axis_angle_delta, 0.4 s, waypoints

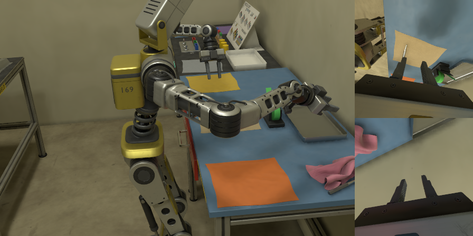R 636 -233 1101, 84 32 -44, -18 93 33, 40. L 309 282 1044, 3 -42 -91, 100 9 0, 38. Base. Camera 41 -1479 1713, 4 90 -44, 100 -8 -6

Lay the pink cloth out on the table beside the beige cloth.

right position: -0.5 -4.2 -7.6; rotation: -0.24 0.89 -0.40 27.3; gripper: 4.0
left position: 0.0 -0.1 0.0; rotation: -0.73 -0.21 -0.65 0.3
base: 0.1 0.0 0.0
